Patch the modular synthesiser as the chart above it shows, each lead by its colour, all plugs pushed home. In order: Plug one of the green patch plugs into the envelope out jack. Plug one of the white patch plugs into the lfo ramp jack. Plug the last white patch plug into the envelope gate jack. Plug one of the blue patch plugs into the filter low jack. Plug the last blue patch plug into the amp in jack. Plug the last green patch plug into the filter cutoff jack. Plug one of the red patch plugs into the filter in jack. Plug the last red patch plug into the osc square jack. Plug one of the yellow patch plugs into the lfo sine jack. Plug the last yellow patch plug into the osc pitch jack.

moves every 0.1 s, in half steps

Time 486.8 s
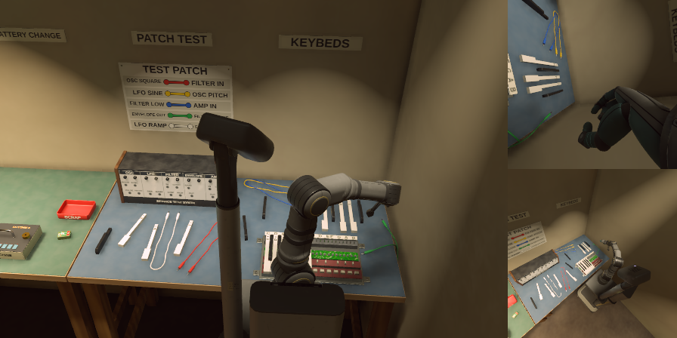C536 R610757554543586527475483595010t514523590i515556592m505536562e537690479

R498662496478514531500e588522522
R498660496476512530500
R498652496476510527500
R498636496480506522500
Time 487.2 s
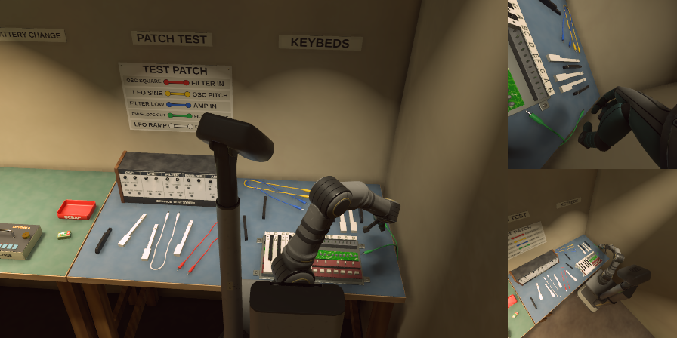C536 R609784552529595512484492598010t514523590i515556592m505536562e552695484

R498616499483504517500
R500588500488504511500
R500560500
R500534500
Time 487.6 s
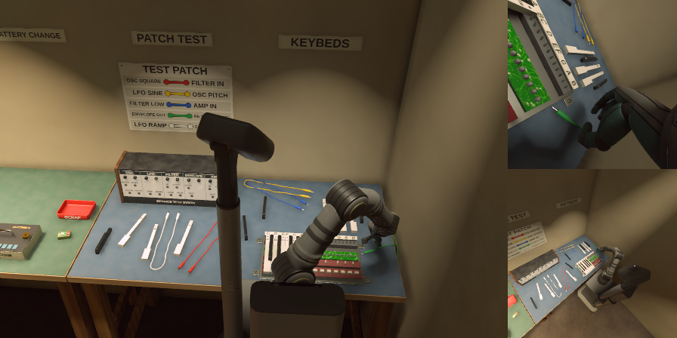C536 R609800552521598504487499599010t514523590i515556592m505536562e562700488

hold
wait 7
R500498500
hold
hold
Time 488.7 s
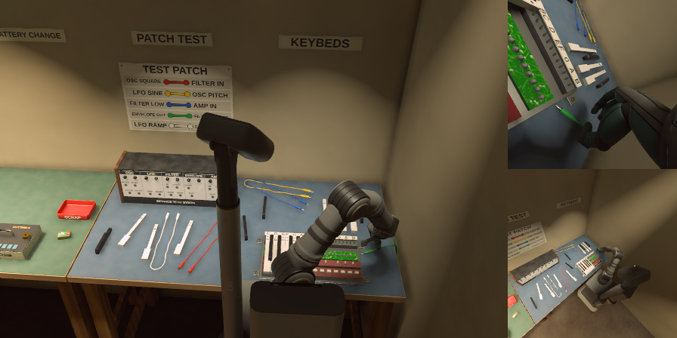C536 R609802552521598503487499599010t514523590i515556592m505536562e563701488

hold
R495512503500502500500
R491526505499504502500
R487540507499506502500
R487546507499508502500
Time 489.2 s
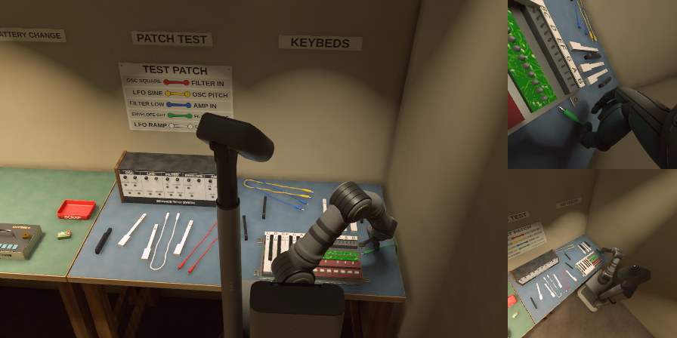C536 R608805552521598503488500599010t514523590i515556592m505536562e565702488

R488548506
R492548504500506500500
R496542502500504500500
R499534502
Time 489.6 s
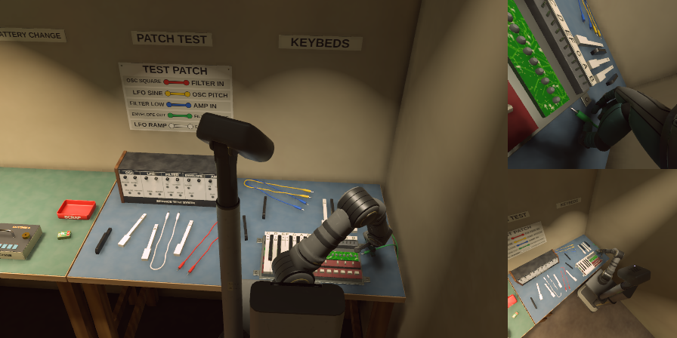C536 R606813553520598502492500600010t514523590i515556592m505536562e570706487

hold
hold
hold
hold
R500502500t500504500i500495500
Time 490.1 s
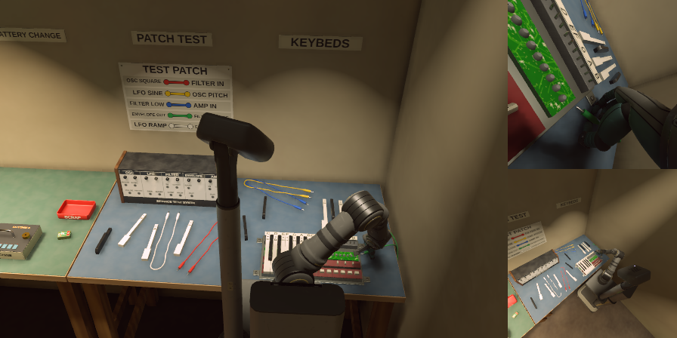C536 R606816553520598502493500600010t514523590i515556592m505536562e573708486

hold
Ri501495500
Rt501502500i501495500
Rt501502500i501495500
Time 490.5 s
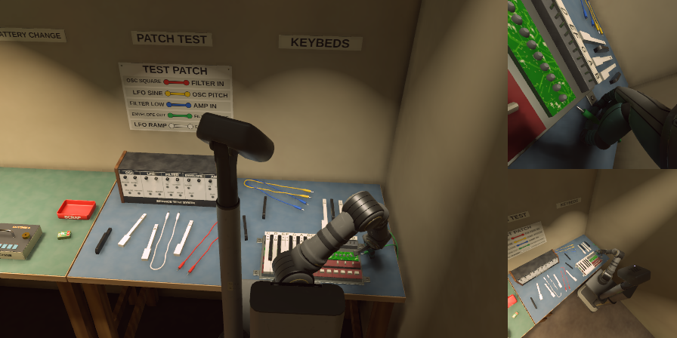C536 R606816553520598502493500600004t514527590i515550592m505536562e573708486

Rt500502500i500495500
R502502501t500502500
Rt501509495i502490494m500500499
R502500501t503520487i505481485m500500497
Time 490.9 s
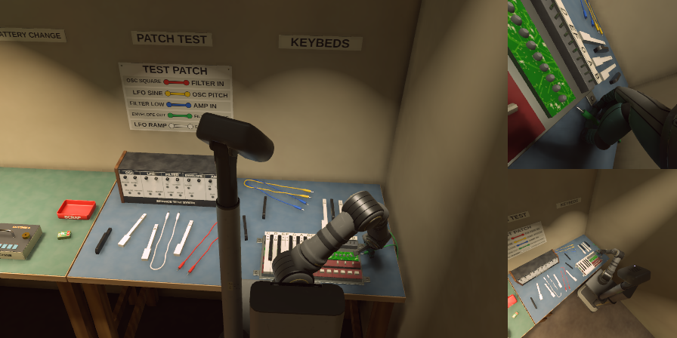C536 R606816553520598502493500600001t515528591i515548592m505536562e573708486

R500498500t504526479i506476477
Rt504524482i505478480m500500497
Rt504521487i505480484m500500497
Rt503516492i504482488
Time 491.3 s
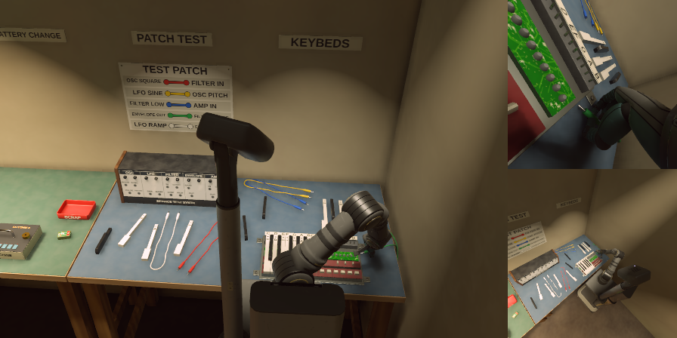C536 R606816553520598502493500600000t514531588i516546591m505537558e573708486

Rt502512495i503485491m500500497
Rt502511495i503486491
Rm500500497
R502488501
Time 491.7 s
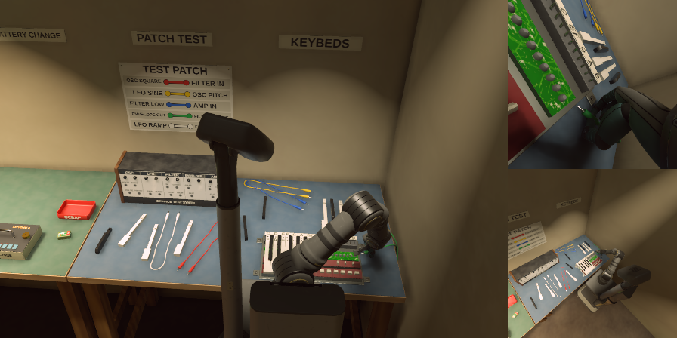C536 R606816553520598502493500600000t514530589i516546592m505537555e573708486

R500466503
R502436507m500501499
R506404512
R511380522500504500500
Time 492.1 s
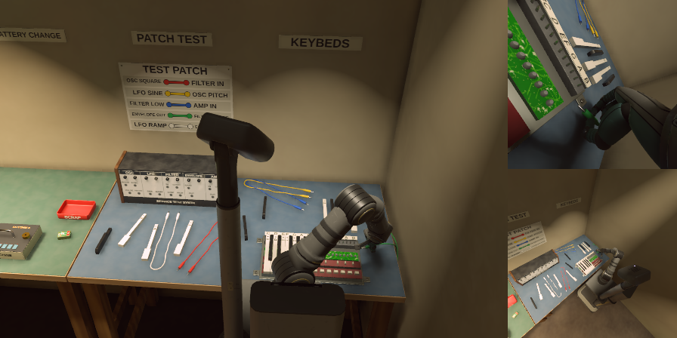C536 R606808554520598502493500600000t514530589i516546592m505537553e566703488

R514364530499508502500
R518360535499512502500
R521360540499518502500t503513493i504485489
R519362544499520502500t503516491i504483486
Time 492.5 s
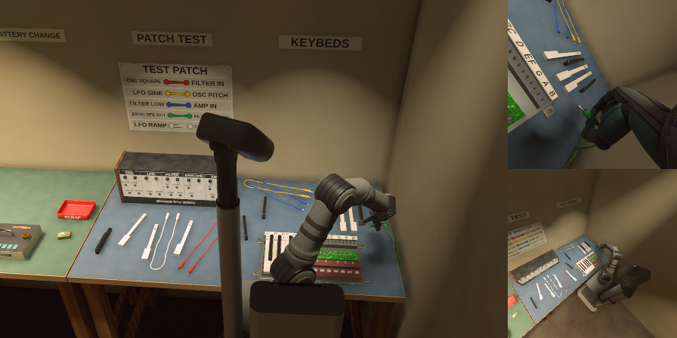C536 R609785559520598500498500600000t514530589i515546592m505537553e553696490

R515362545500522503500t504519489i505480484
R508360545500522503500t504521487i506479482
R499360543502522501500t504523484i506477479
R489362542502520501500t505525481i507476476
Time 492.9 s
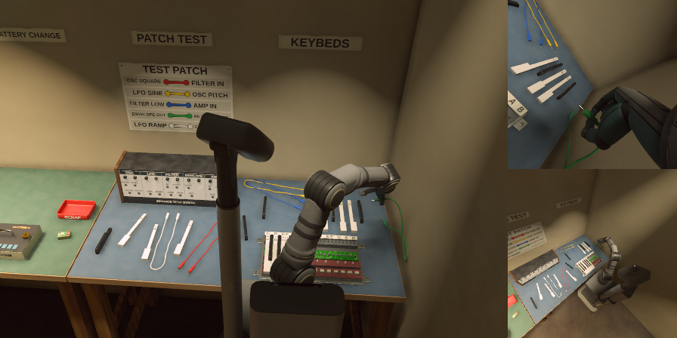C536 R611765565519598498508500600000t515531589i516546591m505537553e546694490

R479362542502518501500t505525482
R470364540502516501500
R464364535503516500500t505524484
R462362528503518500500t504521487i506477480m500501499
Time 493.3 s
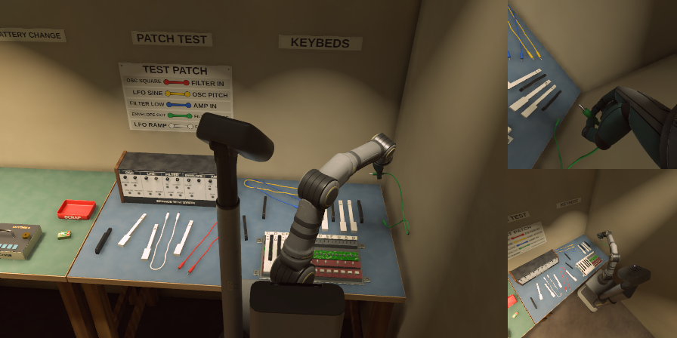C536 R606740572518598497519499598000t514532588i516546591m505538553e542693490

R464360519503518500500t504518490i505480483m500501498
R470358509506522499500t504517490i505481484
R474358497508524499500t504520488i505479481m500499500
R480358486513528497500t504522485i506477478m500500501
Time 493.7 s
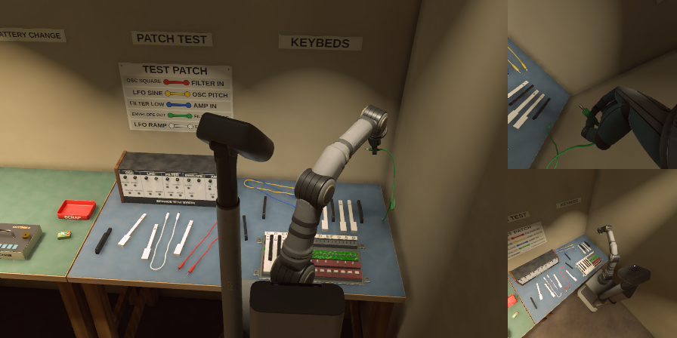C536 R601720574518598497529497596000t515531589i516546592m505538551e540693491

R485358477517532495500t505525483i507475475m500500501
R490360468525538492500t505524483
R493360461532542490500
R495362455540546486500
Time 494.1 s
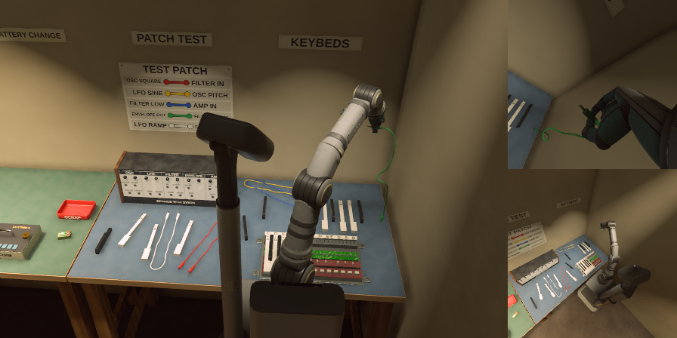C536 R599694570522597506549484586000t514531588i516546592m505538552e538692489

R495362452545548485500
R495364452554552484500
R496364451561554485500
R498370452567552487500
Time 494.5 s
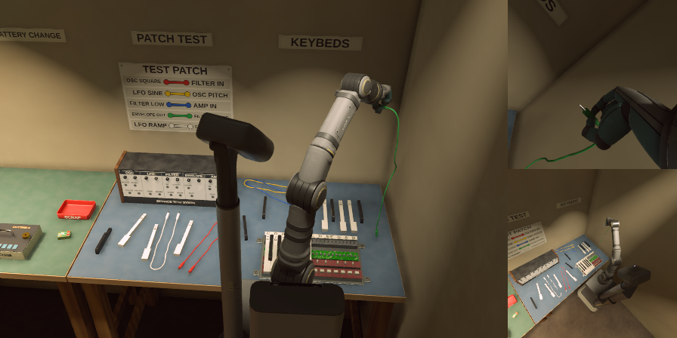C536 R599671562534591525568458560000t514532588i516546592m505538552e534690483

R498378455570548487500
R499394463563540489500
R497418472552532490500
R498444483535522495500
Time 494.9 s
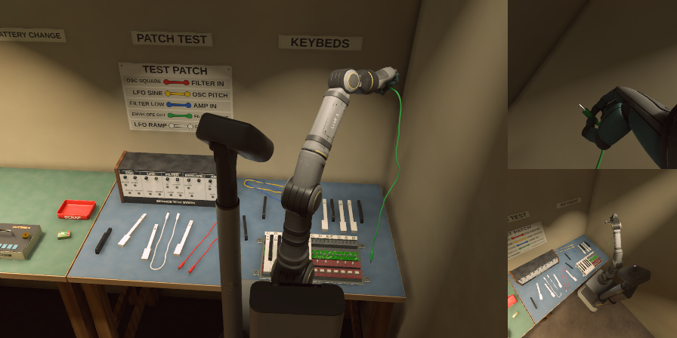C536 R598652556548575545575438523000t514532588i516546592m505538552e531690479

R499472492520512498500
R501488498
hold
hold
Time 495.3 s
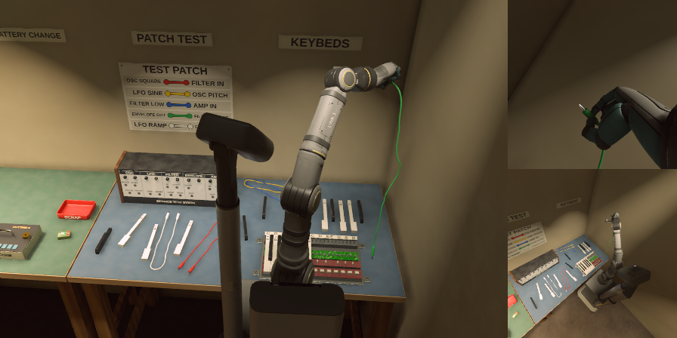C536 R598648555551571549576436514000t514532588i516546592m505538552e530690479

Rt505524484
Rt505521488i506477478
Rt504517491i505480482m500500498
Rt503513494i504483486
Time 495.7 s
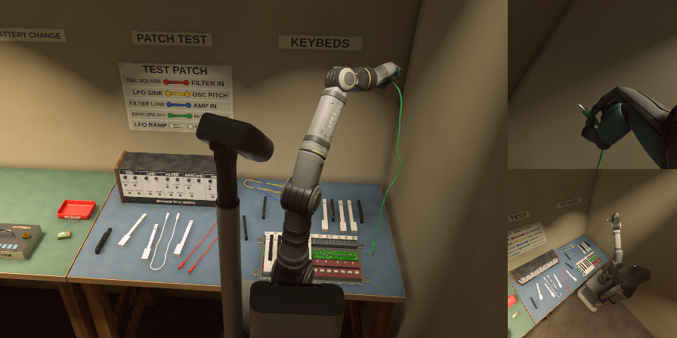C536 R598648555551571549576436514000t515531589i516546592m505538552e530690479

R503502503t503510496i504486489m500500499
Ri503486490
hold
Rt501513494i503487491m500500501
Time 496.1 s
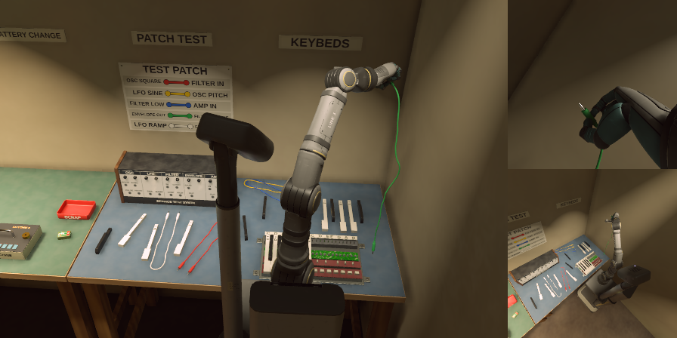C536 R599649555551571549576436514000t517529591i516545591m505538551e530690479

hold
hold
hold
hold
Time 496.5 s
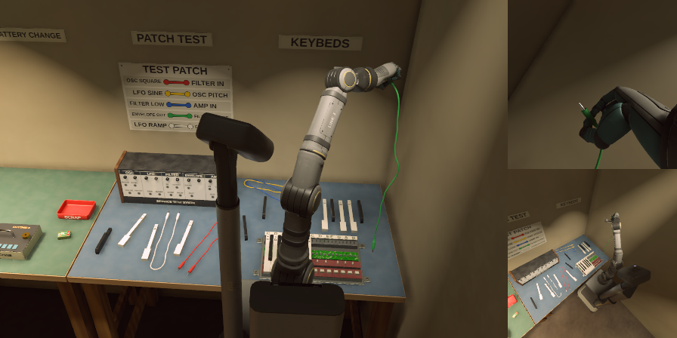C536 R599649555551571549576436514000t517529591i516545591m505538552e530690479

hold
hold
B500502500
B499508500
